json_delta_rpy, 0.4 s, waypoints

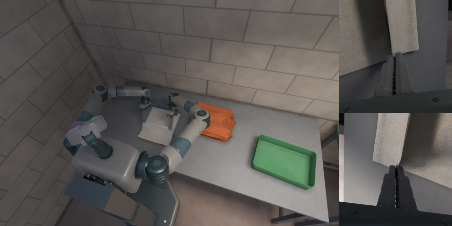R 528 -107 83, -56 0 -83, 83 2 -56, 3. L 532 127 82, -56 -1 -83, -83 -1 56, 3. Base. Camera -136 -463 1342, 52 26 -81, 32 -94 -10

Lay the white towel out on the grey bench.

{"right": {"position": {"x": 21.5, "y": 0.5, "z": -44.8}, "rotation": {"roll": -0.7, "pitch": 4.7, "yaw": 0.2}, "grip": 0.01}, "left": {"position": {"x": 21.6, "y": 0.7, "z": -45.2}, "rotation": {"roll": 0.3, "pitch": 5.1, "yaw": -0.2}, "grip": 0.00}, "base": {"forward": 0.0, "left": -0.1, "turn_left": 0.0}}
